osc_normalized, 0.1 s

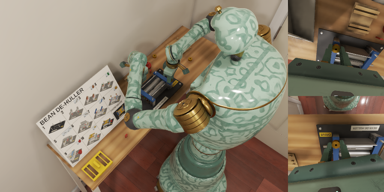R 336 -72 96, 0 0 -100, -22 98 0, 24. L 438 77 94, 0 0 -100, 2 -100 0, 23. Base. Camera -138 708 1286, 36 -42 -83, -76 -65 0

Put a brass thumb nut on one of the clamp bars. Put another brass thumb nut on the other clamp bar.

[0.000, 0.002, -0.007, 0.000, 0.000, 0.000, 0.65, -0.002, 0.006, -0.010, 0.000, 0.000, 0.000, 0.65, 0.000, 0.000, 0.000]
